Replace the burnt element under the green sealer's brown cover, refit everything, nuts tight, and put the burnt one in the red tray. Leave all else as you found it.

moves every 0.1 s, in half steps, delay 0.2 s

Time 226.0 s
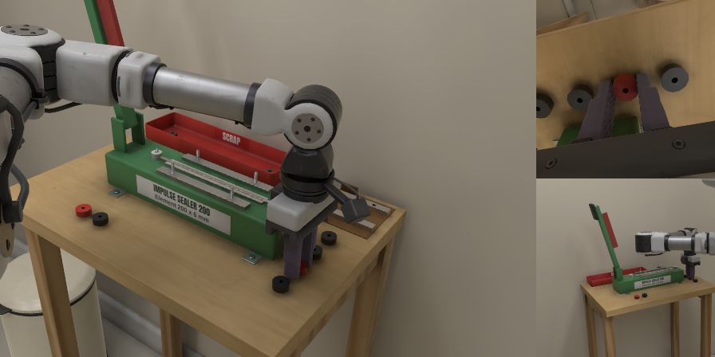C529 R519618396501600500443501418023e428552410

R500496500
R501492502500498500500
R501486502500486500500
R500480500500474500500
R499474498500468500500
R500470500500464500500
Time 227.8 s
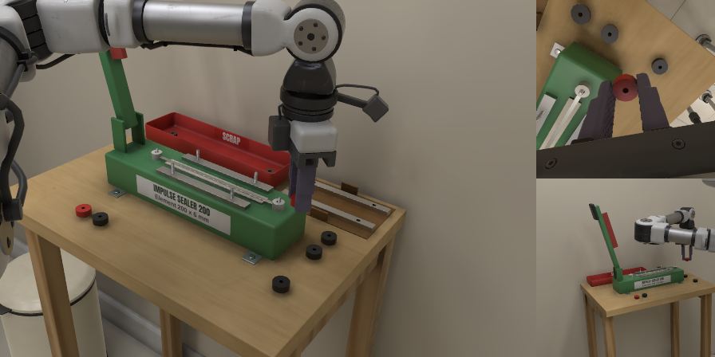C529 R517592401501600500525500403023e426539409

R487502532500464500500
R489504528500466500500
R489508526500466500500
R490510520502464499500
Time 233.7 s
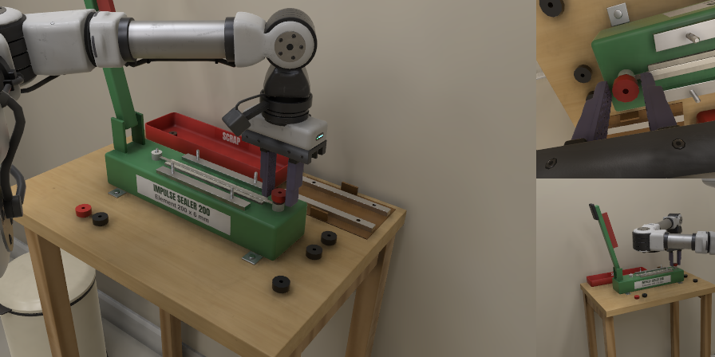C529 R511599414501600500413501550031e420546408

R500500500500390500500
R500500500500390500500
R500500500500388500500
R500500500500388500500e500496500
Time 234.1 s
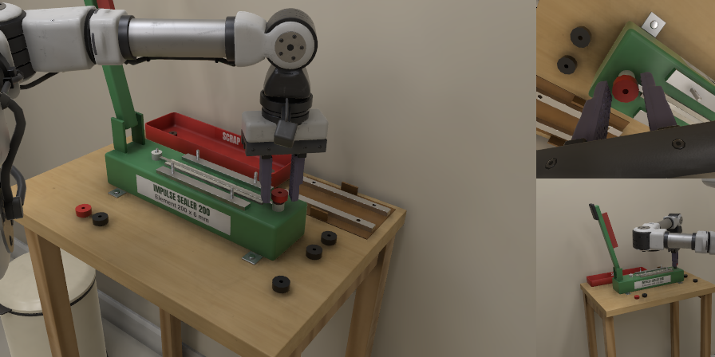C529 R511599414501600501402501480031e420545408

R500500500500390500500
R500500500500390500500
R500500500500390500500
R500500500500390500500
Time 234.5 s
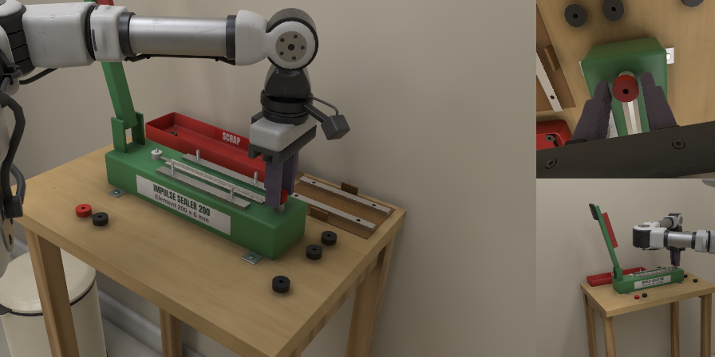C529 R511599414501600501459501409031e420544408

R500500500502390499500e502492499
R500500500502390499500
R500500500500388500500
R500500500500388500500
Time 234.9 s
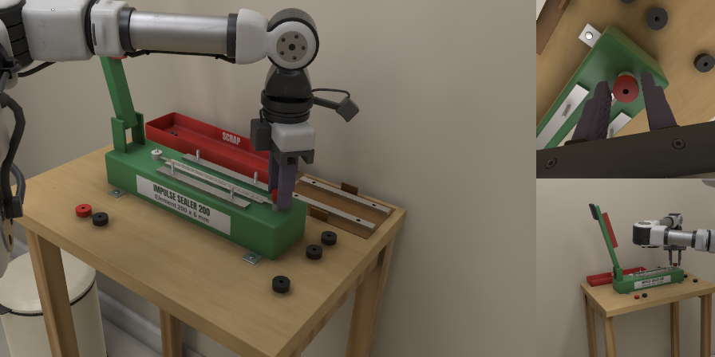C529 R511599414500600501540500408031e420541407

R500500500500390500500e500496500
R500500500500390500500
R500500500500390500500
R500500500500390500500
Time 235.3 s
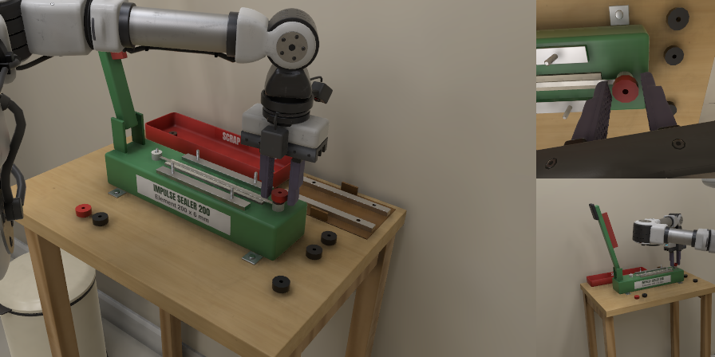C529 R511599414500600500595500468031e420539407

R500500500500390500500
R500500500500390500500
R500500500500388500500
R500500500500414500500
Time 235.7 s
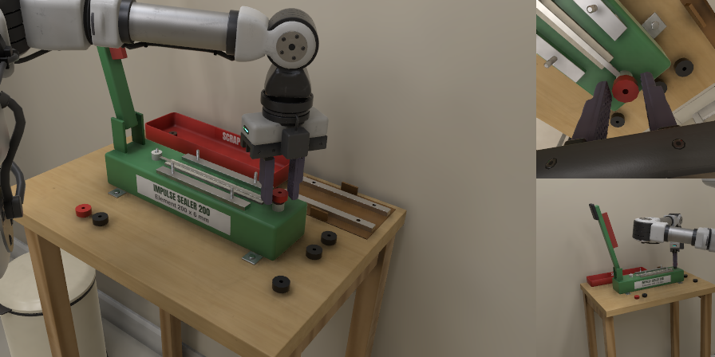C529 R511599414501600500587500549031e420536407

R500498500502460499500
R500500500500490500500
hold
R500500500500500500469
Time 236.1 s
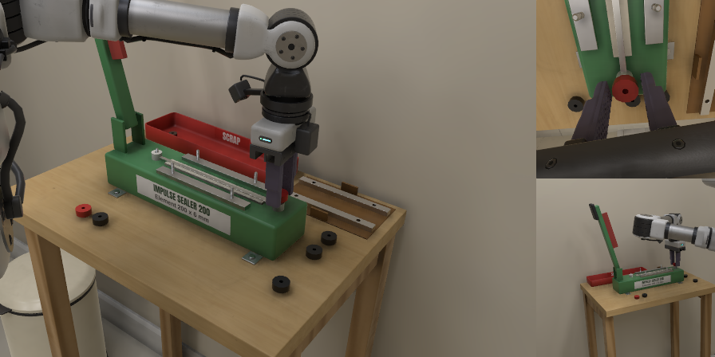C529 R511599414501600500545499589031e420533406

hold
hold
hold
hold
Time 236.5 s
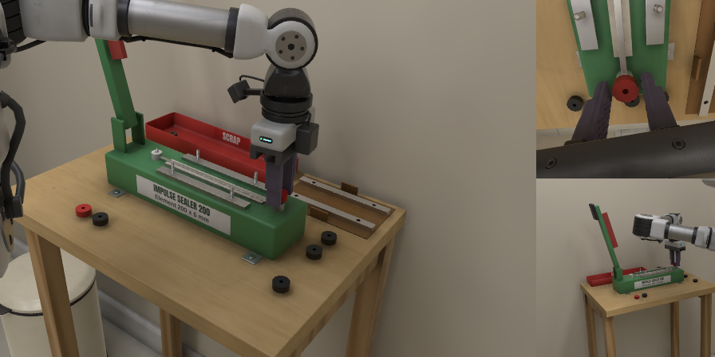C529 R511599414501600500544499590031e420533406

hold
R500500500500526500500
R500500500500570500500e500518503
R500500500500600500500
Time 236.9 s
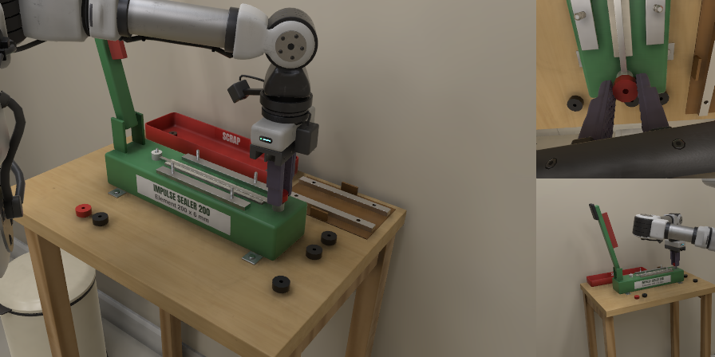C529 R511599414501600500544499590023e420533406

R500500500500608500500
R500500500500610500500
R500500500500610500500
R500500500500610500500
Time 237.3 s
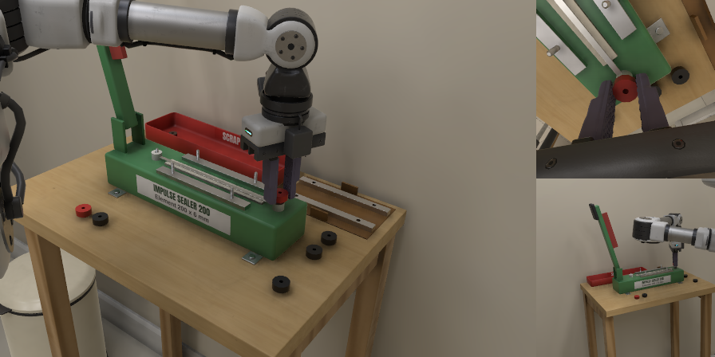C529 R511599414501600500585499553023e420537407

R500500500500612500500
R500500500500612500500e500520503
R500500500500610500500
R500500500501610502500
